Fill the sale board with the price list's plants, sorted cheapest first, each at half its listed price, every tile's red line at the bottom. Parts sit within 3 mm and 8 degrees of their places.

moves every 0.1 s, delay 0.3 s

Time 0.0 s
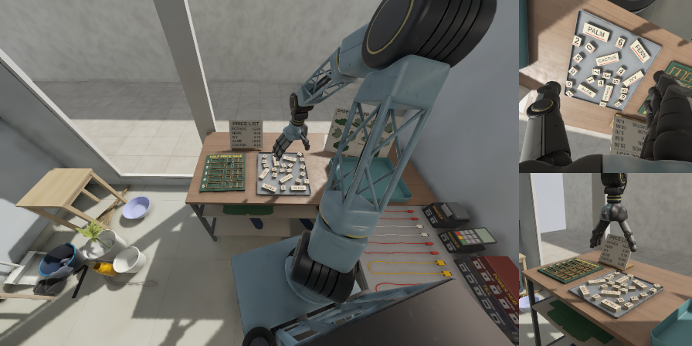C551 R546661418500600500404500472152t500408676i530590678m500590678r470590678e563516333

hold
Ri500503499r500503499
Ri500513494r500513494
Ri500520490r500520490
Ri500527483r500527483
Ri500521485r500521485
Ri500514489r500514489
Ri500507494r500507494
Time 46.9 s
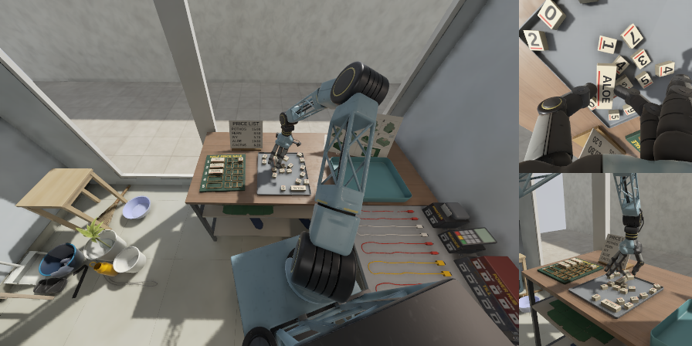C551 R534706451497600498431497428029t500473676i530614666m500525678r470613666e566556375

R447500481501534500500
R449500481500533500500
R451499482500532500500
R451499483501531500500
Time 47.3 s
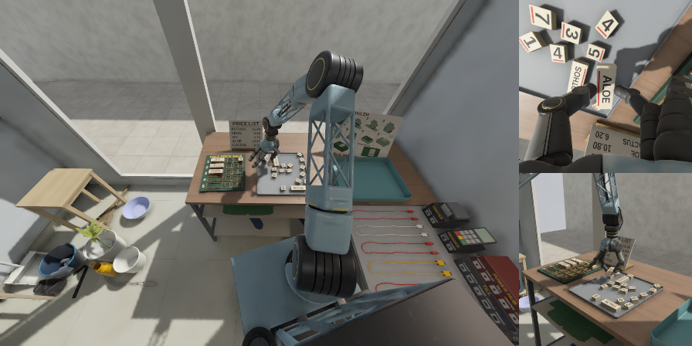C551 R510706442497600501404497474029t500473676i530614666m500525678r470613666e544549373

R452500482501531500500
R453499483500530500500
R454499484500529500500
R454500484501529500500
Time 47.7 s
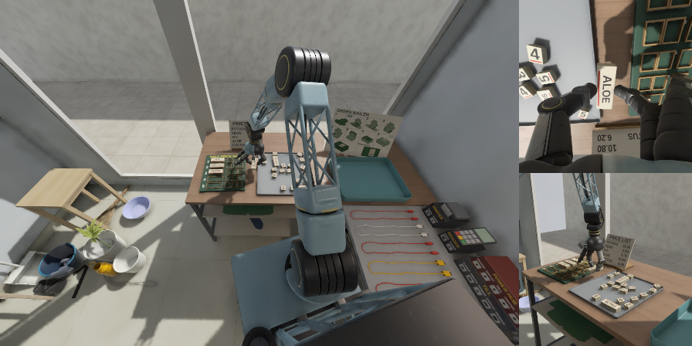C551 R489706435498600504403497523029t500473676i530614666m500525678r470613666e521545368

R454500483501529500500
R454500483500530500500
R453500483500531500500
R451500483501531499500
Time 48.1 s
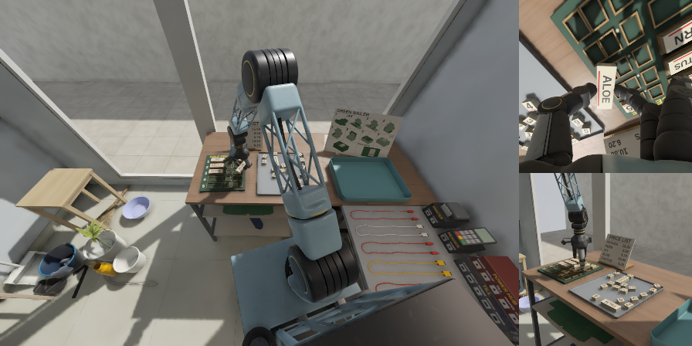C551 R469706428500600505423497563029t500473676i530614666m500525678r470613666e500545361

R449499482501531499500
R452501482500530499500
R460505486500526500500
R470507490501519500500
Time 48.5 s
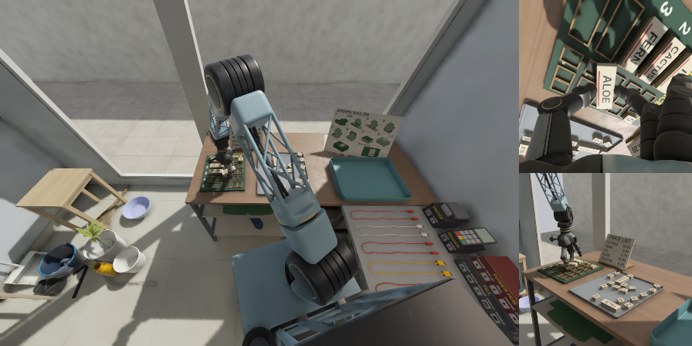C551 R448706420503600505460497592029t500473676i530614666m500525678r470613666e479548351

R484509494500510500500
R495509498500504500500
R500508500
R500505500
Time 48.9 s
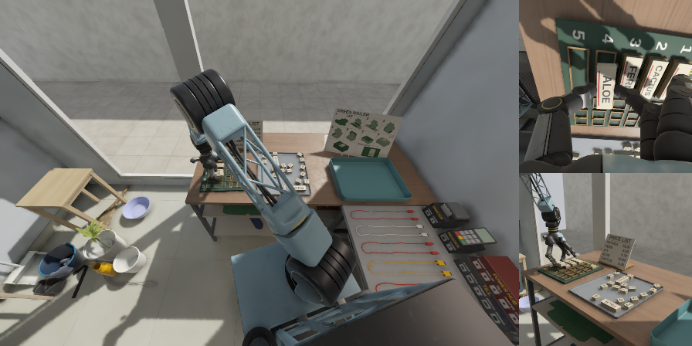C551 R433707415505600504493497600029t500473676i530614666m500525678r470613666e468553345

R500502500500500501500
hold
hold
hold
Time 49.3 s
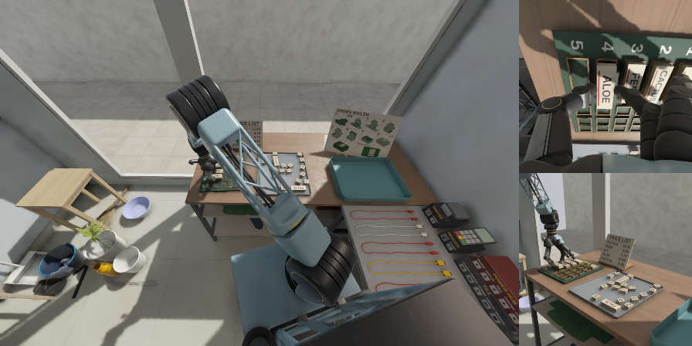C551 R431711414505600503496497600029t500473676i530614666m500525678r470613666e466555346

R500500500
R500502500
R500503500
R500504500
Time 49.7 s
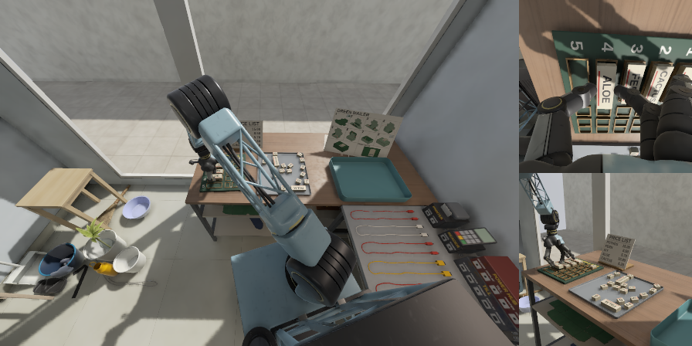C551 R431711414505600503497497600029t500473676i530614666m500525678r470613666e467555346

R500504500
R499502500
R499501500500500501500
R501501500500500504500
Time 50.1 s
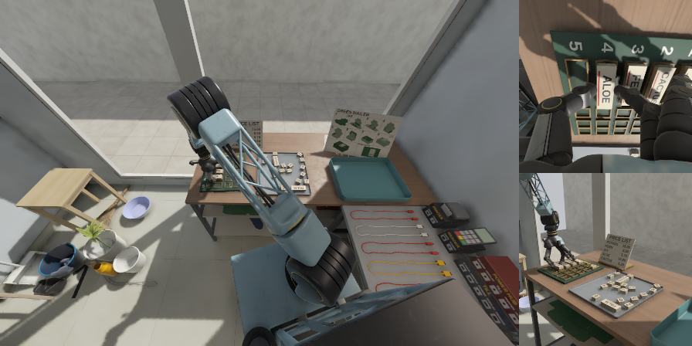C551 R431713414505600503497497600029t500473676i530614666m500525678r470613666e466557347

R502501500500500505500t500501500i500502498m500497499
Rt500501500i500501500m500499500
Rt500499500m500501500
R500500500
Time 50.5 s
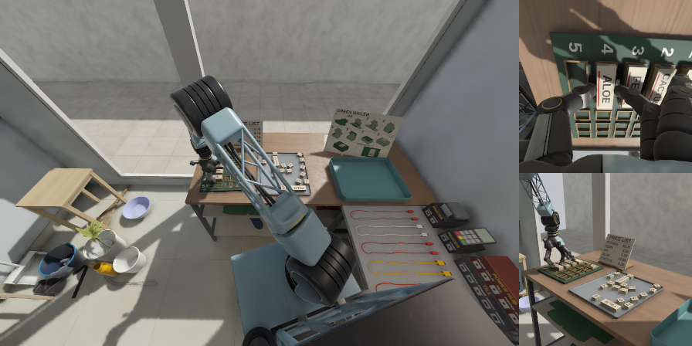C551 R431713415500600503497497600029t500473676i530614666m500525678r470613666e469556348

Rt500499500i500500501m500501500
Rt500498500i500502499m500502500r500501499
Ri500503497r500504497
hold
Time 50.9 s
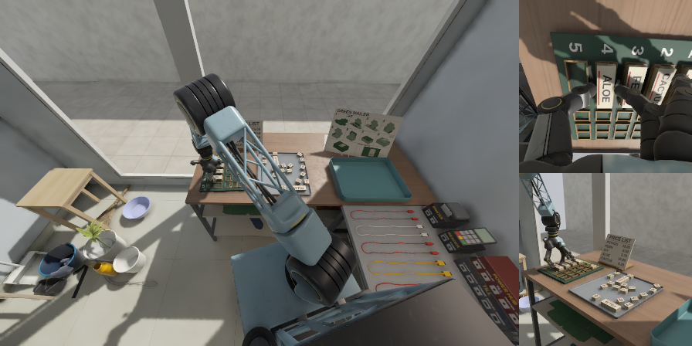C551 R431713415500600503497497600031t500472676i530615665m500526678r470613666e469555349

hold
R500496500i500505496
R500492500m500502500
R502487500i500506495m500501500r500503497
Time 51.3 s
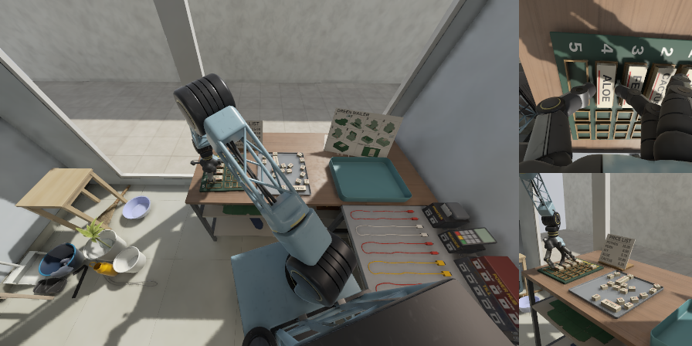C551 R431713415500600503497497600033t500470676i530613667m500527678r470616664e469555349

R506486501t500501500i500511491m500499500r500508493
R518487503i500508493
R531490505500499500500i500506495
R545495507i500504496
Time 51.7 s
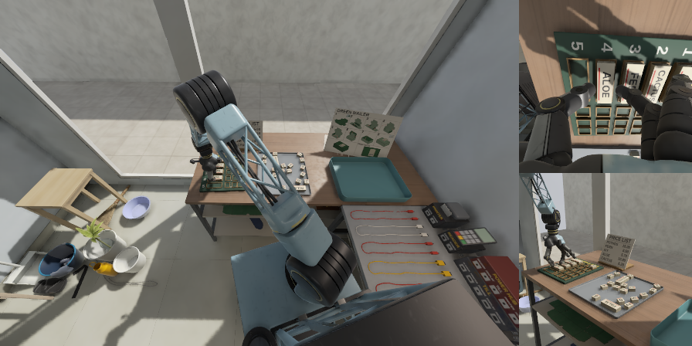C551 R432709415500600503497497600035t500470676i530614666m500528678r470618662e470553348

R554498509500499500500
R559500509499498500500
R560499509
R560500509500499500500
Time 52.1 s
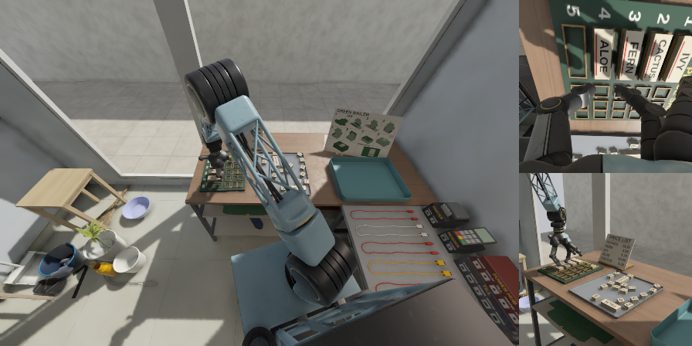C551 R450706418500600504495496600033t500471676i530623658m500527678r470624657e481546350

R560500509500499500500
R560500509500498500500
R560500509
R559500509500499499500
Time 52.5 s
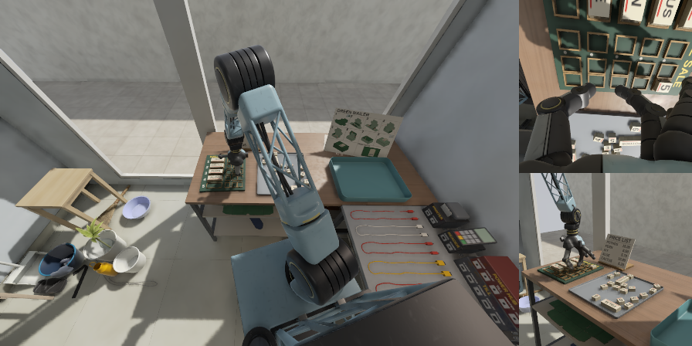C551 R477706421499600504493496600032t500471676i530624657m500527678r470624657e498542356

R559500510500499499500
R560500510499498500500
R560500509
R560500509500499500500
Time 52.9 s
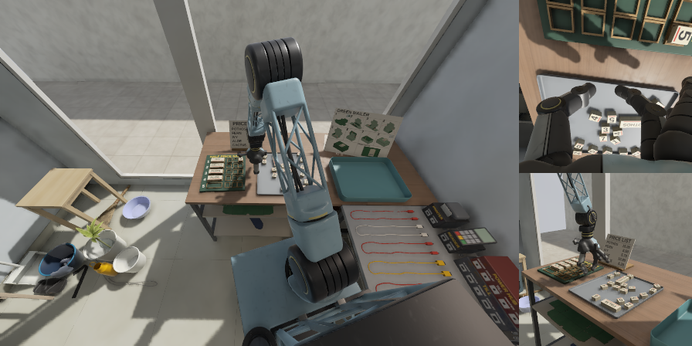C551 R503706426499600504490496599032t500471676i530624657m500527678r470624657e514540361

R557500508500499499500
R548503507500499499500
R536506506
R521507504
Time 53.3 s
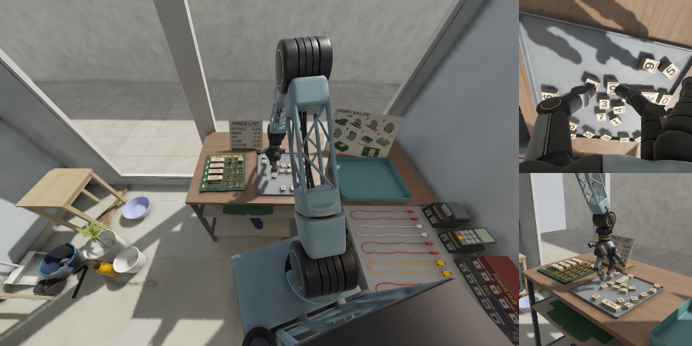C551 R529706429499600503488497599032t500471676i530624657m500527678r470624657e531539365

R509507502
R503507500
R501506500500499500500
hold
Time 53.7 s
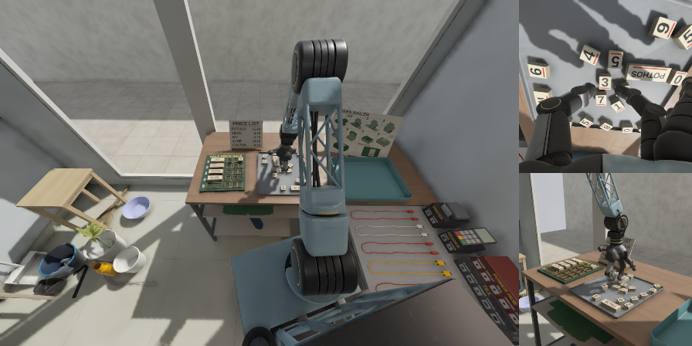C551 R539709431499600503488497599032t500471676i530624657m500527678r470624657e538542368

hold
hold
hold
R500504500
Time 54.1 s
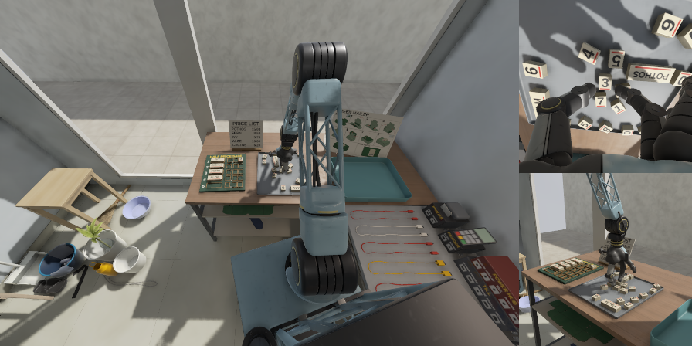C551 R539711431499600503487497599032t500471676i530624657m500527678r470624657e538543368

R500508500
R500509500
R500508500
R500508499
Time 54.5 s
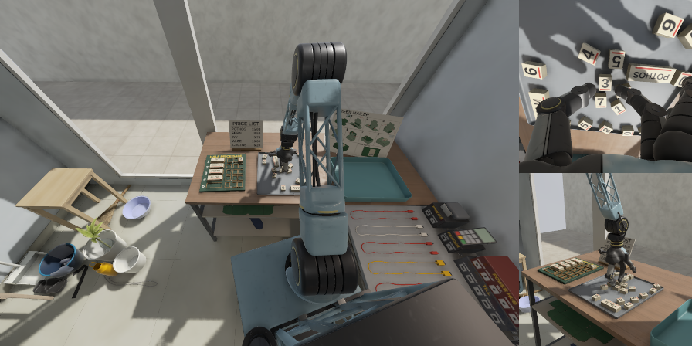C551 R539712431499600503487497599032t500471676i530624657m500527678r470624657e538543369

R500507499t500502500m500499500
R500505500m500498500r500500501
R500504500i500496504m500497499r500497503
Rt500501500i500501500m500500501r500501500
